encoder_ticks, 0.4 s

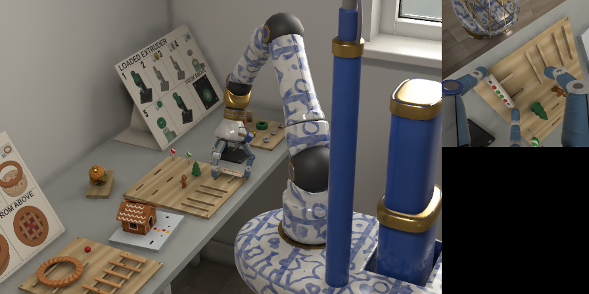R joints 50 38 11 102 12 55 -78, 413 -221 31, 1 37 -93, 87 45 19, 107, tips 0 -61 147, 53 31 147, -53 31 147. Torso joints 440. Base. Camera -475 1357 1085, 44 -76 -48, -88 -48 -4
2618,2477,2172,3211,2186,2675,1162,107,0,-61,147,53,31,147,-53,31,147,440,0,0,2048

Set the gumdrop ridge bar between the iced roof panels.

2617,2480,2173,3214,2187,2667,1161,97,0,-55,147,49,28,147,-46,27,147,440,0,0,2048
